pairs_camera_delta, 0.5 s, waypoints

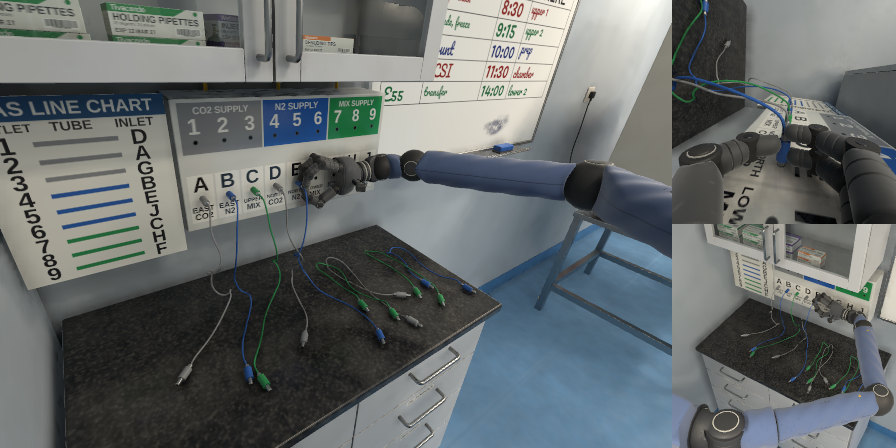R -92 -100 904, -86 26 -44, 3 -83 -56, 5, tips 0 -15 159, 15 10 161, -15 14 160. Base. Camera 644, 7 -88 -47

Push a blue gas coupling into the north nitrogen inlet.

position x=-4 y=-3 z=+5 grip=-5 thumb thumb_x=+0 thumb_y=+19 thumb_z=-12 index index_x=+0 index_y=-17 index_z=-10 middle middle_x=+0 middle_y=-16 middle_z=-9 | base forward=+0 left=+0 turn_left=+0.0
